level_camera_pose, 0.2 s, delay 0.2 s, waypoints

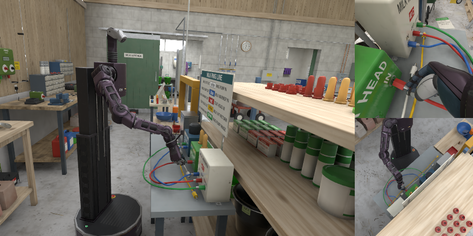R 70 524 1086, 54 73 42, 6 47 -88, 2, tips 12 28 105, 20 41 104, 5 43 106, -9 34 53, -18 33 48. Base. Camera 1431, 1 24 97, 100 -6 0
R517631521554573542506547412002t500500500i500500500m500500500r500500500l500500500 B500500500

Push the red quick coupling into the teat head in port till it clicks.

R518631522554573542505547412000t503518494i498495498m499490495r500500498l500500498 B500500501
